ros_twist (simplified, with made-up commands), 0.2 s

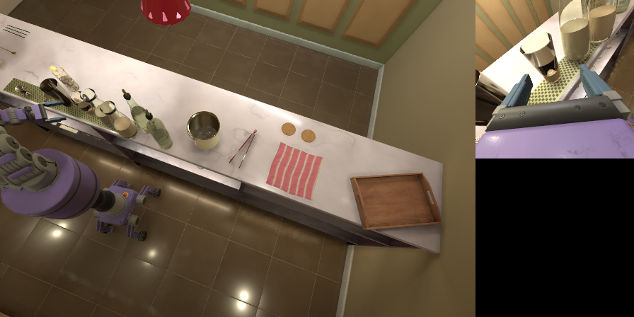R 426 141 137, 59 -73 -35, -80 -58 -13, 94. Base. Camera -87 -975 1339, 34 2 -94, 20 -98 5

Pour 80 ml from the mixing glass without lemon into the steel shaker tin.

twist: {linear: {x: 0.063, y: 0.044, z: -0.109}, angular: {x: -0.37, y: 0.12, z: 0.48}}
gripper: {position: 0.094}
cmd_vel: {linear: {x: 0.000, y: 0.000}, angular: {z: 0.00}}
